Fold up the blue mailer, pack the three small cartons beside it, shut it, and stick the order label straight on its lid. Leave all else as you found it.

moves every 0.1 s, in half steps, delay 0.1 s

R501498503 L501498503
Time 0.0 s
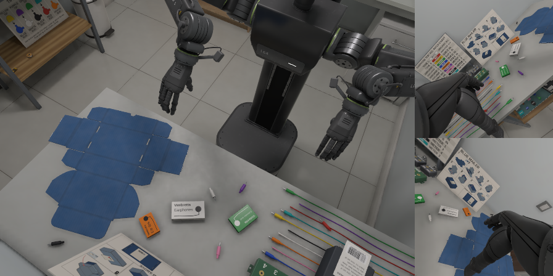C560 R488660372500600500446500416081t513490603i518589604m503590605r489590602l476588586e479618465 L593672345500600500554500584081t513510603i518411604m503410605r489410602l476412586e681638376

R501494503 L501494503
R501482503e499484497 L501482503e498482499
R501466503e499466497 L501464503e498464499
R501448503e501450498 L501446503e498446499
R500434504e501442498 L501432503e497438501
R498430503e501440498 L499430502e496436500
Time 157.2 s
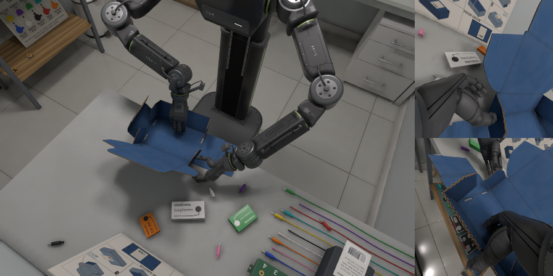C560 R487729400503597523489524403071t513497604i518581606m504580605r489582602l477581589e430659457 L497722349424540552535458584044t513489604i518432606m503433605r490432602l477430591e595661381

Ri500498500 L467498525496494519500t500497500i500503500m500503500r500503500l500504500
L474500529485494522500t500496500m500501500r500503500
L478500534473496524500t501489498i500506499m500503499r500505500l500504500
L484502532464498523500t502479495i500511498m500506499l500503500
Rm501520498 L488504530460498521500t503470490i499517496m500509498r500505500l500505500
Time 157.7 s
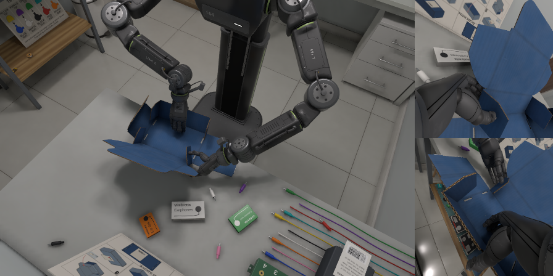C560 R487729400502597523489524403070t513497604i518581605m504580605r489582602l477581589e430659457 L492721354418534546537470588033t513481604i518436605m503436605r490437602l477435591e597671385

L487506527459498520500t502474490i499517496m500508498
L489506524459498520500t501482493i499517495m500509498r500504500l500504500
L489506515469500514500t500493498i500515496m500507499r500507500l500507500
L490506510i500515495
L485508505t500493498i500516495m500504500
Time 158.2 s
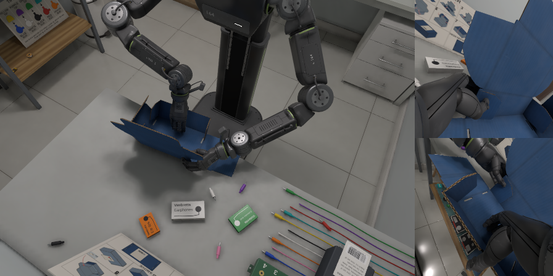C560 R487729400502597524489524403071t513497604i517581605m503580605r489582602l477581589e430659457 L490721357414534537538498592001t514461599i517447604m503448603r490444602l477443592e599686396

Rm502520498 L482508503t500490496i500517494m500505499r500504500l500504500
Rm502520498 L479508504t500489496
L479508504t500488495i500517493m500505498r500503500l500503500
Rm503519498 Lt499489495i499517493r500503500l500503500
L487508506t499492497i499513496m500504499r500502500l500502500
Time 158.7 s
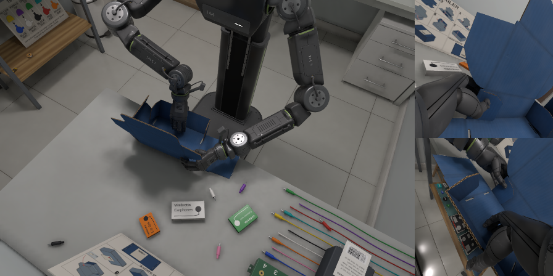C560 R487729400502597523489524403071t513497604i518580605m502582605r489582602l477581589e430659457 L488722357413534536538501592000t515461600i518448604m503449603r490450602l477448592e597687397

L493508508t500497499i500504499m500501500r500499500l500499500
Rm504517499 L497506510t500501500i501500500m500499500r500498500
L498506511t500502500i501499500r500497500l500497500
Rm504516499 L501504510t499500500i500502499m500501499r500499500l500499500
Ri500500499 L506500506t499500500i500501500m500501500r500499500l500499500
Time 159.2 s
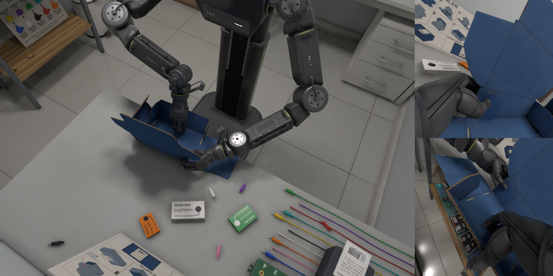C560 R486729400502597523489523403071t513497604i518579606m504583605r489582602l477581589e430659457 L488722358413534536538500592004t515463600i518446605m503447604r489448602l477447592e597687397

L510498506t500502501i500499500m500498500r500497500l500497500
Ri500501500m502515500 L512498503t499511502i500494500m500494500r500492500l500492500
L515498502t499512503i500497500m501496500r500495499l500494500
Rm502514500 L516498500t498519503i499492500m501492501r500492500l500492500
L519498499t498516502i499495500r500497500l500496500
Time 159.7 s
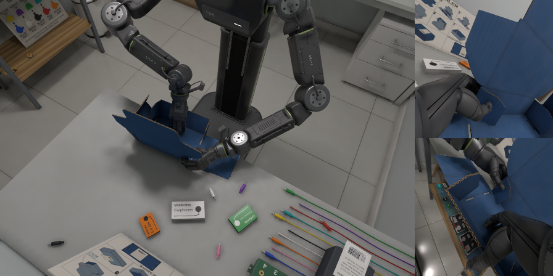C560 R486729400502597523489523403071t513497604i518580605m504583605r489582602l477581589e430659457 L490722358413534536539500592019t514473602i518440605m503442604r489442602l477440592e600687398

Rm502514500 L525498496499500497500t498517501i499491499m500491500r500494500l500493500
L532496493497500494500t499505501i500494500m500497500r500497500l500497500
Rm502513500 L538494482495500488500t500501501i500494500r500496500l500496500
L544492475493500484500t501500500i500494500m500499500r500496500l500496500
Rm502513501 L556494470495500485500i500499500m500499500
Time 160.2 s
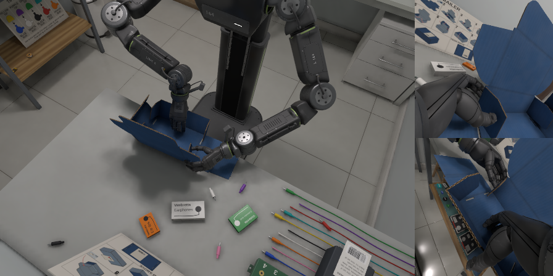C560 R486729400502597523489523403071t513497604i518580605m504582605r489582602l477581589e430659457 L496721357415538536539500592043t512487605i517429605m504434605r489435602l477433592e605682396

L563494474t500502500i500501500r500497500l500497500
Rm502512501 L552488486499502495500i500504500
L535478499498504496500t500504500i500501500m500497500r500496500l500497500
L518470508498504496500m500496500l500497500
L511466513496506495500m500497500
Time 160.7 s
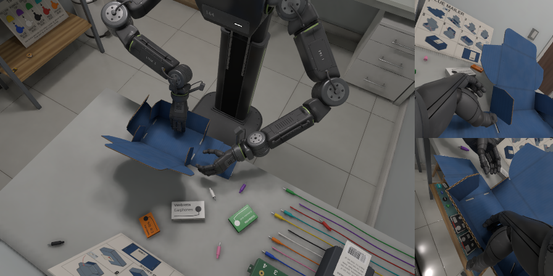C560 R486729400502597523489523403071t513497604i518580605m503582605r489582602l477581589e430659457 L505719354418544535540500592047t512490604i517430605m504431605r489430602l477428592e612675395

L507466516497506494500t500505500i500496500m500495500r500495500l500498500
Rm502512500 L504464516497508494500t500502500i500498500m500498500r500498500
L503464515499508495500t500507500i500493500m500493500r500493500l500494498
L502464517499508495500t500502500i500498500m500498500r500499500l500499500
L499464518500508496500t500507500i500493500m500494500r500494500l500495498
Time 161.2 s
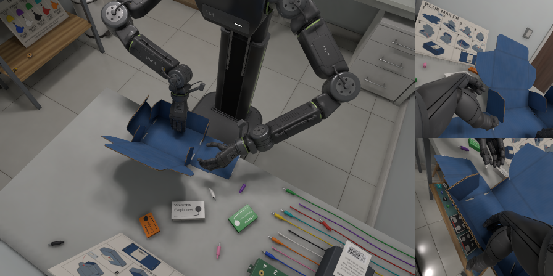C560 R486729400502597523489523403071t513497604i518580605m503582605r489582602l477581589e430659457 L507712357421548538544501590059t512496604i517425605m504425605r489424602l477423591e615665391

L497464517501508494500t500502500i500499500m500499500r500499500l500499500
Rm502511501 L493466517501508494500t500507500i500493500m500493500r500493500l500494497
L487468515504508493500t500502500i500498500m500498500r500498500l500497499
L479472516506506494500t500507500i500493500m500493500r500493500l500494497
L478478515507504495500t500510498i500490498m500489499r500489499l499490495
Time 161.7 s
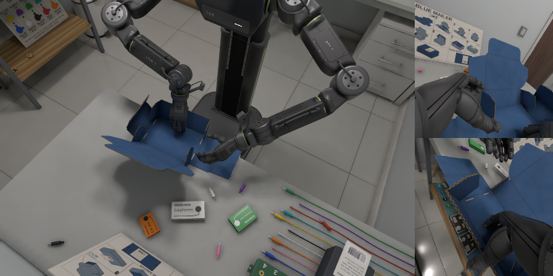C560 R486729400502597523489523403071t513497604i518580605m503582605r489582602l477581589e430659457 L506705360425551542548498588072t512503604i517418605m504419605r489419602l477420590e614655386

L482484511t500515495i500486495m500484496r500486496l499487492
L490492506t500512495i500489495r500489496
Lt500508496r500493496l500494496
Lt500503498
Rm502511500 Ll500497498
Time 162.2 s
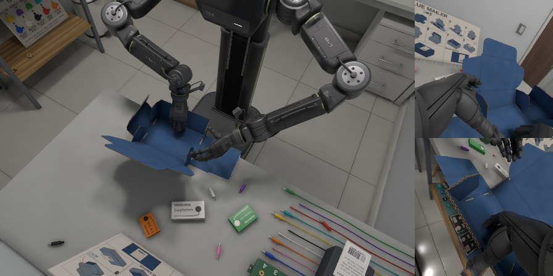C560 R486729400502597523489523403071t513497604i518580605m503581605r489582602l477581589e430659457 L503703362426551545549495587081t512519599i517403600m503403601r489403598l477408583e611650384

hold
L497500501t500502498i500497497m500497497r500497498l500496497
Rm502510501 L488498505503502499500t500506496i500494495m500494495r500494496l499494495
Ri500501500 L477496508504500500500t501503499i500499499m500498499r500499499l499498498
L469496510509500501500t499505497i500495497m500495497r500495496l499495495
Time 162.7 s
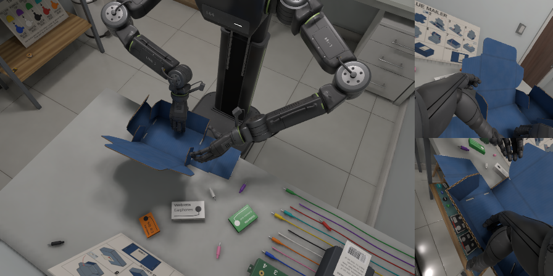C560 R486729400502597523489523403071t513497604i518580605m503582605r489582602l477581589e430659457 L502703363427550545550494587081t512522597i518399597m503399598r489398595l476402578e610649383

L465498510509498501500t500503497i500497498m500497498r500497498l499497497
L465500510509498501500t500508492i500491493m500491493r501492494l498493492
Rm502509501 L463500509508496502500t501506494i500493494m500493494r501493494
L463504509510494503500e462496485
L463506509509494505500t500502498
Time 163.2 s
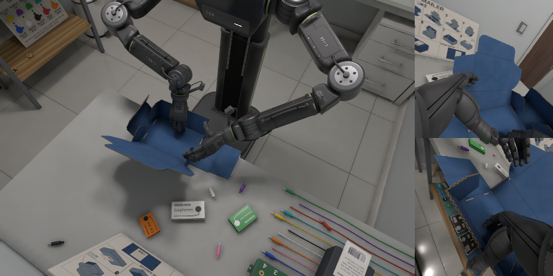C560 R486729400502597523489523403071t513497604i518580606m503582605r489582602l477581589e430659457 L495702365425547547548490587081t513530590i518391591m503390592r490391589l475398574e603646379

L462506510509492505500l499497497
L465506510507492504500
L474504508505494503500l499497496
Ri499501499
L495502501
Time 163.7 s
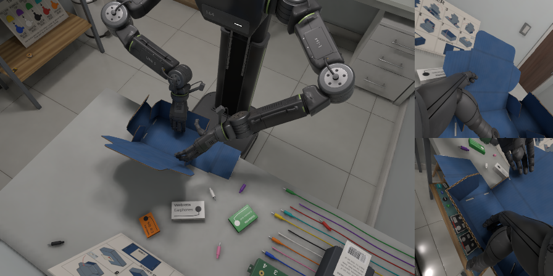C560 R486729400502597523489523403071t513497604i518580606m503582605r489582602l477581589e430659457 L488703366422542546545486588081t513531589i518390590m503389591r490389587l474395570e597647377

Rm502508502
hold
Ri501500501
L497502501
L492516502500508500500
Ri500499500 L486530504502512501500
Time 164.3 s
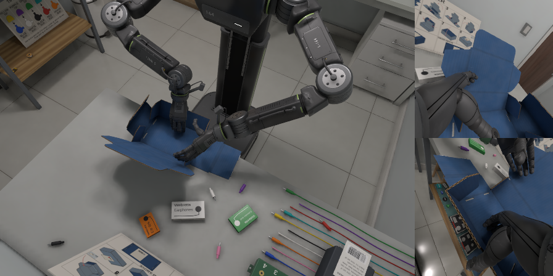C560 R486729400502597523489523403071t513497604i518581606m503581605r489582602l477581589e430659457 L488704366422542547545486588081t513531589i518390590m503389591r490389587l474394569e597648378

L490536506502512501500
L498532508
L505522512496502502500
L506514517493498505500
L509510524490498510500
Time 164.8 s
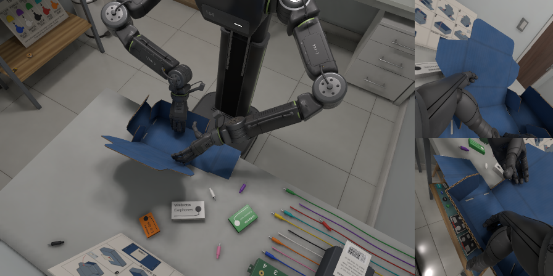C560 R486729400502597523489523403071t513497604i518581605m503581605r489582602l477581589e430659457 L487709368424541550550488586081t513531589i518390590m503389591r490389587l474394569e598658380

L510510527488496514500
L513510530488496516500
L513510533489496519500l500501502
L512514535492496523500
Rm502508501 L513516533492494526500e535596568
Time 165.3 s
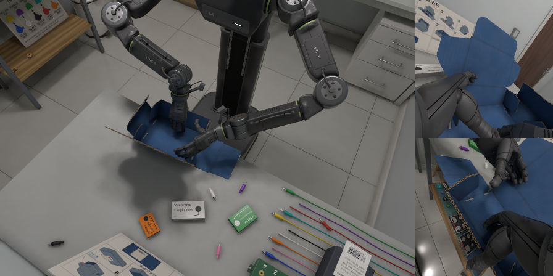C560 R486729400502597523489523403071t513497604i518581605m503581605r489582602l477581589e430659457 L489710374419537545549502587081t513531589i518390590m503389591r490389587l474393568e603667386

L514520529493492524500l500502503e525582561
L512522528496494523500l500502503e516558544
L508520526500496516500
L504518521503498511500l499502503
hold
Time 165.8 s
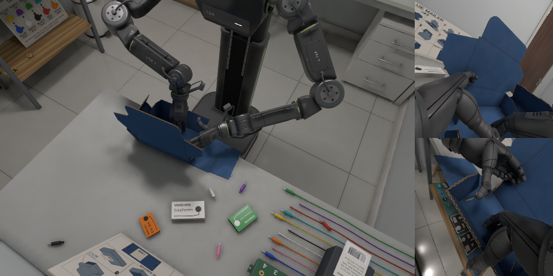C560 R486729400502597523489523403071t513497604i518581605m503582605r489582602l477581589e430659457 L491712378413529539545515588081t513531589i518390590m503389591r490389587l475394569e607679395

Rm502506501
hold
hold
R501508505m502505501 Ll498502503
R501500505
R501494503
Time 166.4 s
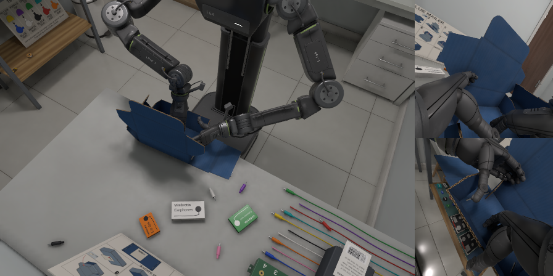C560 R487729401502597524489524403072t513497604i518581605m503584605r489582602l477581589e430659457 L491712378412528538544517588081t513531589i518390590m503390591r490389587l475394569e608680395

R496490500505500499500m502503501 Ll497502502
R480490498505508499500m502502501
R464492495505514499500m501500500
R461494491506514497500m499496499 Lr499499500l497502502
R470496488506510497500m498495499 Ll496501501
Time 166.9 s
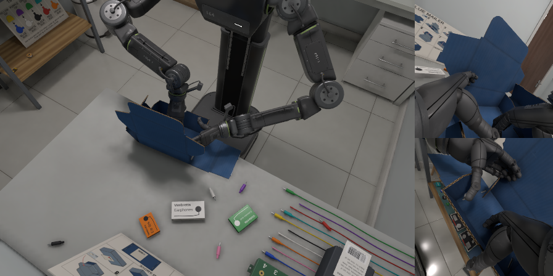C560 R483727400505596527484527405073t513497604i518581605m505585606r489582602l477581589e429657458 L491712378412529538544517588081t513531589i518390590m504390591r490390588l476395570e608680395

R481498485507504500500 Lm500499499
R488500484507502500500m499498500 Ll495500500
R492502486
R494502490t499501501 Lm500498499
R497504494t499502501 Ll495501501
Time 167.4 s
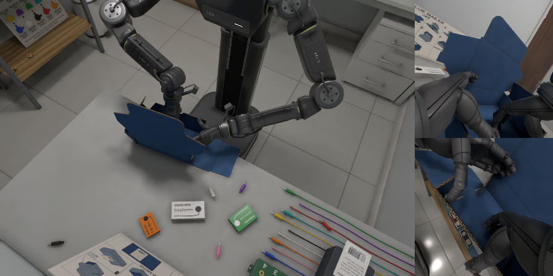C560 R480727397506595531482532407072t513496604i518581605m503581605r489582602l477581589e429657457 L491712378412528538544517588081t513531589i518390590m504390591r489389588l476395570e608680395

Ll495501501
hold
Rt499503500
Ll494501501
hold
Rt499501500 Lm499499500l494501500
R497506501 Ll494501500
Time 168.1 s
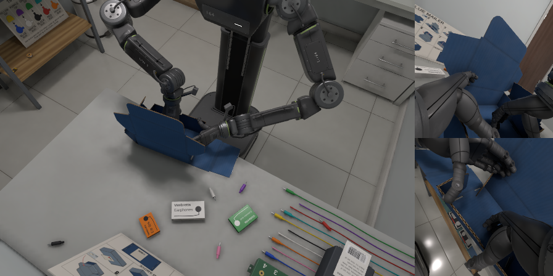C560 R480727397506595531483531407069t513499605i518581605m503581605r489582602l477581589e430657457 L491712378412528538544517588081t513531589i518390590m503389591r489389588l475395570e608680395

R497514501t499500500 Ll494501500
R497520501 Ll493500499
R498520499t499500500 Ll493500499
R498516499512500495500 Ll493500498
R495512497522500490500i500501500 Ll493500498
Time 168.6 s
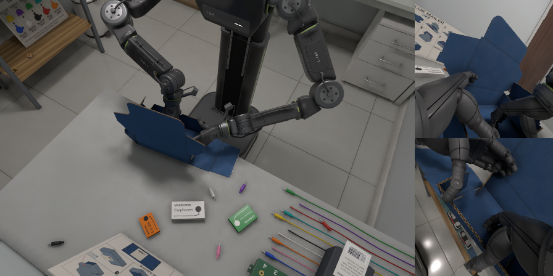C560 R480728396506595531483531407070t512497604i517580605m503580605r489582602l477581589e430658457 L491712379412528539544517588081t513531589i518390590m503389591r489389588l475395569e607679395

R494508494533500487500e517494478 Lm500500499l493499497
R494508494537498484500i500502500m501502500 Ll493499497
R494508494538498485500i500503500m500503500 Lm501501500l493499496
R496508495536500486500m500504500 Ll493498496
R497510498527500490500
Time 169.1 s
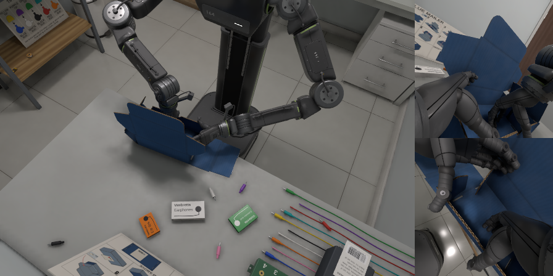C560 R479727395514586549486550415068t512498605i518578606m503579605r489581602l477581589e433656453 L491712379412528539544517588081t513531589i518390590m503389590r489389588l475394568e607680395

Ri500505499m500505500 Ll493499496
Rt501500500 Ll493499496
Ri500506499m500506500 Ll493499496
Ri500506499 Ll493499496
Ri500507499r501500500 Ll493499496
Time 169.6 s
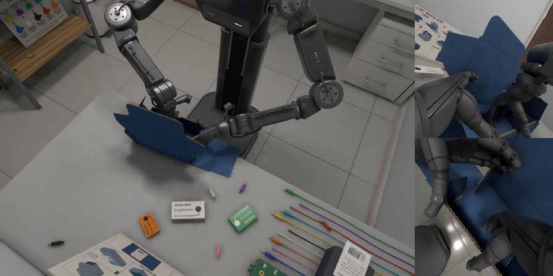C560 R479726395515584553488555417068t513498604i518578606m503579605r489581602l477581589e435656451 L491712379412528539545517588081t513531589i518390590m504389591r489389588l474393567e607680395

Rm501507501 L500512500510500499500l493499497
L499516502503500495500l493499497
Ri500508498 L499520502498500492500l493499497
Rm501507500 L498524503492500491500l493499497
Rt499500500i500509498m500508500r499500500 L498526503490500490500l493499497
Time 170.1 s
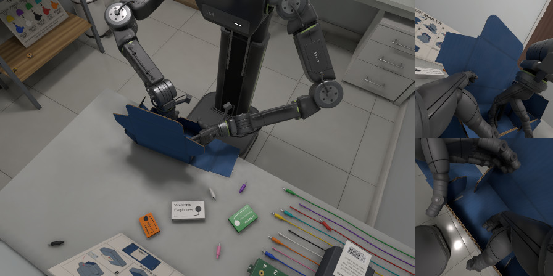C560 R479726395515583553488555417069t513498604i518579605m503579605r490581602l477581589e435656451 L491714379413533537545520587081t513531589i518390590m504389591r489389588l474392566e607681396

R502516508496500502500 L498522503495500493500l493500498
R502516513484500507500
R504514514475500511500i501509498m501508501 Lt494500500l493501499
R505508515472500512500m501508501 Ll493501500
R514498512470494513500i500509498 L495514504507500500500t492499500l493501500
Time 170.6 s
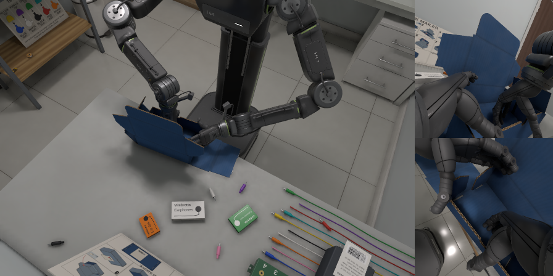C560 R480727396510590542485543411072t512498604i518584605m504581605r489581602l477581589e432656454 L491715379415538535546524586081t519532588i518390590m504389591r489389588l473392565e608683398

R522486510469490510500t501500500i500505499 Lt492499500l493502500
R521474507470490508500i500496501e482484515 Lt491499500l493502501
R513464505469494505500i500493502m499497500 Lt488499501l493502501
R504460505469498505500i500493501m499494499 Lt485498501l492502501
R498454503467500504500
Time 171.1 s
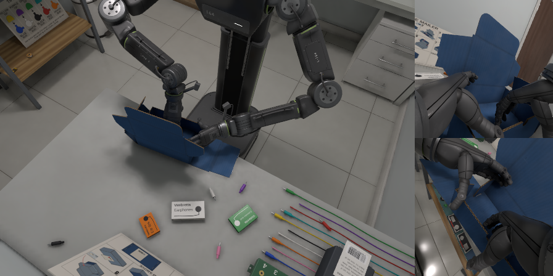C560 R482722397503598522487522403073t513498604i518583605m503584606r489581602l477581589e428654458 L491715378415539535546524585081t520532588i518390590m504389591r489389588l474392566e608683398

R489438503466500503500i500498500 Lt484498501l492502500
R482424503465500505500m500499500 Lt483498501l492502500
R483436502473500503500 Lt481497500l492502501
L496514507l492502501
Lt482497500l492502501
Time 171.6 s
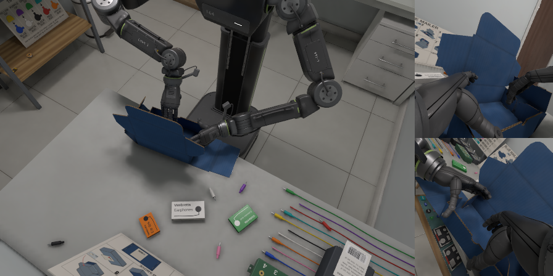C560 R480710398500600501487501401071t513498604i518581605m503581605r489581602l477581589e422651464 L491715379415539535546523586081t518532588i518390590m504389591r489389588l474393567e608683398

Lt480497500l492502500
Ll492502500
Ll492502500
Lt480497500
Lt479497500
R499504495 Ll491501500
R498504492 Lt478497499l491501500
Ll491501500
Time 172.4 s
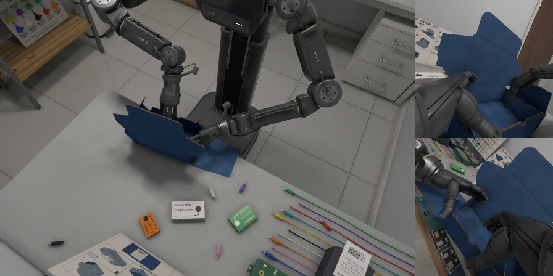C560 R479710398500600500487500401070t513498604i518581605m503581605r489581602l477581589e422651465 L491715379415539535546523586081t517531589i518390590m504389591r489389588l474393567e608683399

R500504493 Ll491501500
Ll491501500
Ll491501500
Ll491501500
Ll491501500
R496496500496496500500m500499500 Ll491501500
R491484511485486498500e478490534 Ll491501500
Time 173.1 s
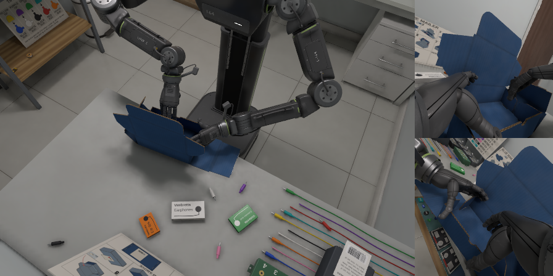C560 R479710397500600500487500401070t513498604i518581605m503581605r489581602l477581589e422651465 L491715379415539535546523586081t517532589i518390590m504389591r489389588l474393567e608683399

R481470521475476499500t500501500r500499500l500501500 Ll491501500
R467460529467470497500
R451456529465466496500i500499500m500499500l499500500
R435454529466464494500 Ll491501500
R421456526466462494500t500501500m500499500r500499500l500499500 Ll491501500
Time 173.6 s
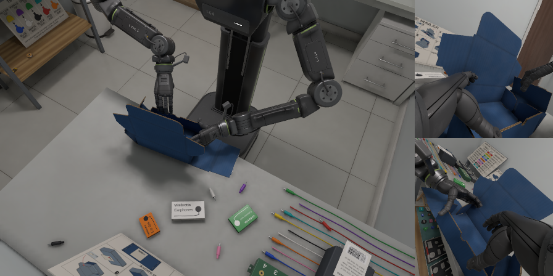C560 R473702402504598480506479402068t513499604i518580605m503580605r489580602l476581589e413648482 L491715379415539535546523586081t517532589i518390590m504389591r489389588l474393567e608683399

R408458523467462493500i500499500 Ll491501500
R399462518469460494500m500499500l500499500e479448622 Ll491501499
R395468514470460492500l500498501e487432592 Ll491501499
R390472506470458492500t499501500i500499500m500499500r500499500l500500501 Ll491501500
R387478500471460490500m500499500
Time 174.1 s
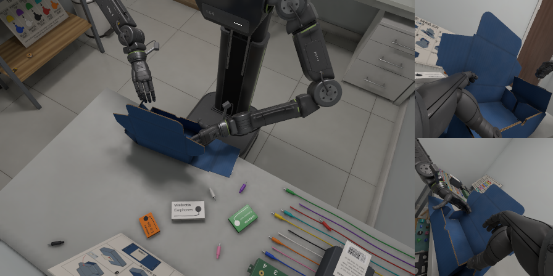C560 R454695406517591463531459414066t513500605i518579605m503579605r489579602l477579590e409637504 L491715379415539535546523586081t516532589i518390590m504389591r489389588l474392566e608683399

R386486494473460491500i500499500m500499500r500499500e505422484
R389502492476458493500t500501500m500499500l500499500e504466470 Ll491502500
R405522489481454494500i500499500m500499500r500499500e502510453
R424544484485452494500e502544436
R449564476488450493500e510576418
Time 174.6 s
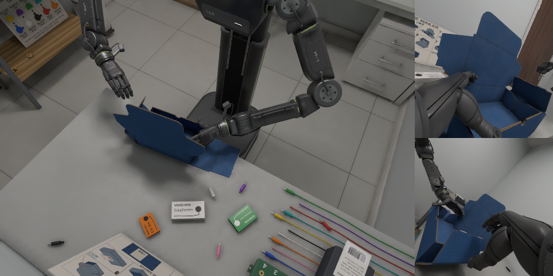C560 R434695405534582454551443435064t512501604i518578605m503578605r489578602l477576591e410631498 L491715379415539535546523586081t516532589i518390590m504389591r489389588l474393566e608683399

R476590465490452494500e518602404 Ll490502500
R504596461491456495500e528602399
R532578461495470497500e528576424 Lt478497498
R551546463498482503500
R562520464499490509500
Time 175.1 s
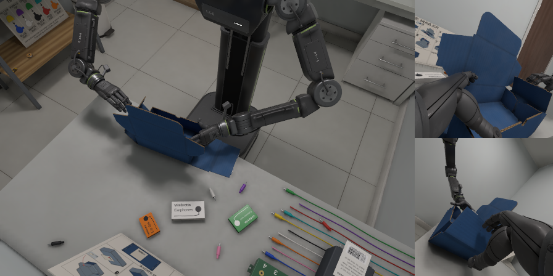C560 R435710399548579461564438454064t512501604i518578605m503578605r489578602l477576591e414647481 L491715379415539535546523586081t517532588i518390590m504389591r489389588l474393567e608683399

R567508464501492514500 Ll490502500
R567508464499492522500 Ll490502500
R565514463497494529500t500501500i500498500r500497500l499501500 Ll490502500
R561520466494494534500t500507500i500495500m500498500 Lt477496499l490502500
R552522470495496532500t501515500i500491501m500496500 Ll490502500
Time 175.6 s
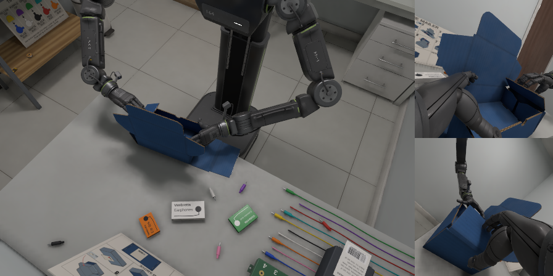C560 R448712393538585462575448458061t512503605i518576605m503577605r489576602l477576591e415644476 L491715379415539535546523586081t516532588i518390590m504389591r489389588l474393567e608683399

R535516479496498523500t501520499i500489500m500493500 Lt476496499l490502500
Rt500497500i500501500m500499500 Ll490502500
Rt499490500i500505500 Ll490502500
Rt499486500i500508500 Lt476496499l490502500
Rt500494500i500505500 Lt475496498l490502500
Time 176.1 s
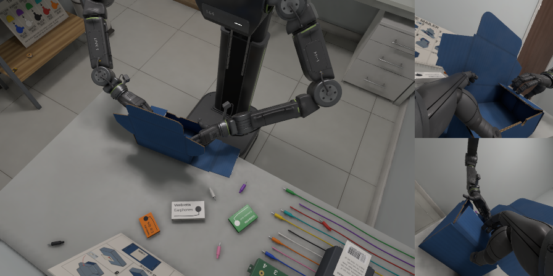C560 R452714391529587461580455460057t512505605i518574605m503575605r489575602l477577591e416643474 L491715379415539535546523586081t516531589i518390590m504389591r489389588l474393567e608683399

Ll490502500
Rt500501500 Lt475496498l490502500
Rt500501500 Lt474496498l490502500
R501504494 Ll490502500
Ri500499500 Ll490502500
Ll490502500
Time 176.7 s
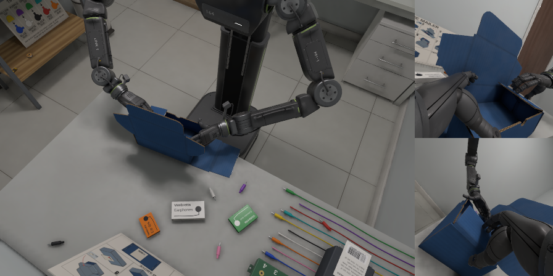C560 R452714391529587461580455460059t512504605i518577605m503575605r489575602l477577591e416643474 L491715379415539535546522586081t514532589i518390590m504389591r489389588l474393567e608683399

R501504491 Lt475495498l489502500
Ri500498500 Ll489502500
Lt477496498l489502500
Lt477496498l489502500
Ri500498500m500499500r500499500l500499500 Lt477496498l489502500
R505514491499500509500t500503500 Ll489502500
R511524488497502521500t500509500i500495500m500497500r500498500l500498500 Lt478496498l489502500
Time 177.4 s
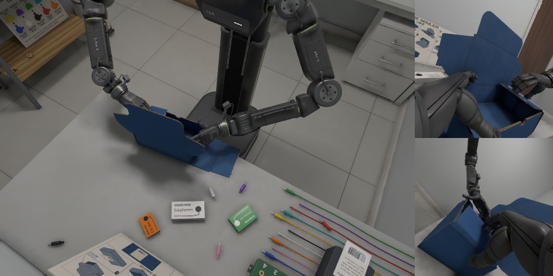C560 R452714391529587460580456460058t512504605i518575605m503574605r489575602l477576591e416643474 L491715379415539535546522586081t515532589i518390590m504389591r489389588l474393567e608683399

R514532487494502531500t501516499i500491500m500495500 Ll489502500
R512532486492502537500t501520498i500488500m500493500r500497500l500498500 Ll489502500
R510530487492504537500t500496500i500498500m500499500 Ll489502500
R507530488494504538500t500493500 Ll489502500
R507526488495504529500t500491500 Ll489502500
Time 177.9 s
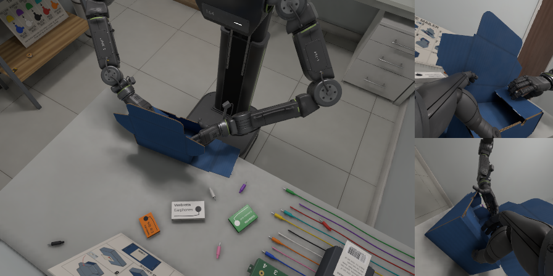C560 R454719390507589456588473460047t512511605i518570605m503570605r489571602l477573591e416641472 L491715379415539535546522586081t516532588i518390590m504389591r489389588l474393566e608683399

Rt500495500i500501500 Lt477496499l489502500
R501510494t500499500 Lt476496499
Rt500501500
Ll489502500
Lt475496498l489502500
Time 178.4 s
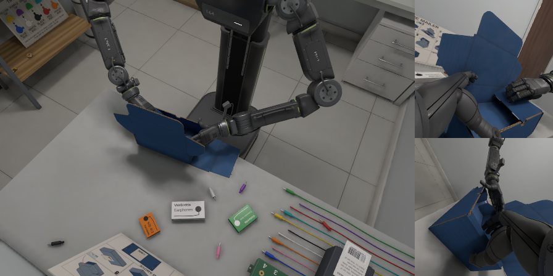C560 R454721389500589454589479460051t512507604i517572605m503571605r489571602l477573591e417641472 L492715379415539536546522586081t515531589i518390590m504389591r489389588l474393567e608683399

R500506493502500501500t500502500m500498500r500498500l500497500 Ll489502500
R500510493499502509500t500503500i500498500m500499500r500494500l500494500 Lt475496498l489502500
R500518493498504520500t500508500i500495500m500498500 Ll489502500
R497528494494504527500 Ll489502500
R492536493492504530500t500507499i500494500m500497500r500497500l500497500 Ll489502500
R488538493490504529500t501506499i500495500m500497500r500497500l500497500 Ll489502500
